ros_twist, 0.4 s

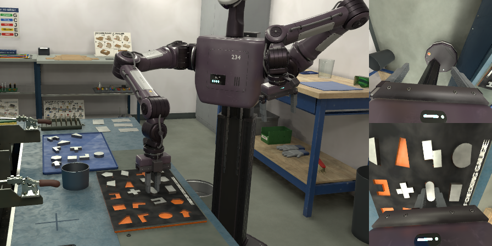R 530 -127 25, 0 0 -100, -73 68 0, 21. L 267 236 281, -25 8 -96, 64 -73 -23, 110. Base. Camera 1763 435 621, -91 -34 -26, -36 93 4

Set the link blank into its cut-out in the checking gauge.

right_twist: {linear: {x: 0.001, y: 0.000, z: -0.001}, angular: {x: 0.00, y: 0.00, z: 0.00}}
right_gripper: {position: 0.037}
left_twist: {linear: {x: 0.001, y: 0.000, z: 0.000}, angular: {x: 0.00, y: 0.00, z: 0.00}}
left_gripper: {position: 0.110}
cmd_vel: {linear: {x: 0.000, y: 0.000}, angular: {z: 0.000}}
